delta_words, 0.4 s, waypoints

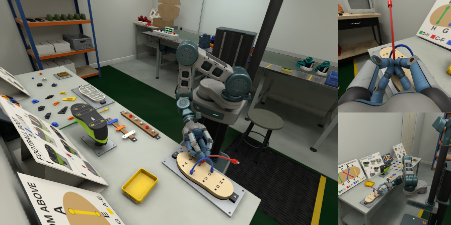R 178 538 489, 27 29 -92, -74 67 -1, 6, tips 0 -13 157, 13 0 157, 0 11 156, -12 0 156. Base. Camera 609, 4 57 82, 100 -7 0

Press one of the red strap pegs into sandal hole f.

R left 1 up 5 away 1 tipaway 1 open 5t500500500i500500500m500505503r496500502 B500500500
